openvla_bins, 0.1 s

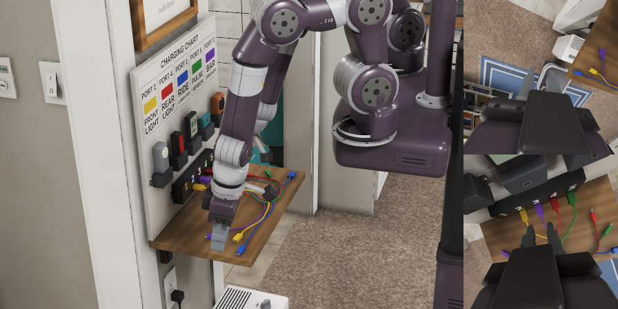R -25 30 1843, -42 64 64, 52 -40 75, 27. L -26 182 1512, -13 86 49, 20 -46 86, 27. Base. Camera 983, -4 -89 -46

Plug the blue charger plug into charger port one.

137 124 133 128 139 134 72 128 128 128 128 128 128 72 128 128 128
